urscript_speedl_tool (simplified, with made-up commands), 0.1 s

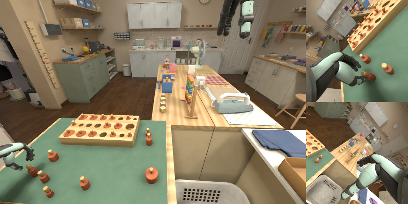R 147 5 270, 0 100 0, 13 0 99, 81, tips 13 -10 103, 18 89 104, 3 90 105. L -484 417 289, 0 100 0, -3 0 -100, 24, tips 13 -21 104, 20 -58 105, 5 -58 105. Base. Head 7 20. Camera 513, -1 50 87, 100 2 0

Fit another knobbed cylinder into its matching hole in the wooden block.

right: speedl(in_tool([0.000, 0.000, 0.000, 0.00, 0.00, 0.00]), a=5)
right: rq_move(0)
right: set_thumb([0.000, 0.000, 0.000])
right: set_index([0.000, 0.000, 0.000])
right: set_middle([0.000, 0.000, 0.000])
left: speedl(in_tool([-0.008, -0.001, 0.110, 0.00, 0.00, 0.00]), a=5)
left: rq_move(191)
left: set_thumb([-0.001, -0.031, 0.000])
left: set_index([0.000, 0.030, 0.000])
left: set_middle([0.000, 0.019, 0.000])
set_base([0.000, 0.000, 0.00])
set_head([0.00, 0.00])
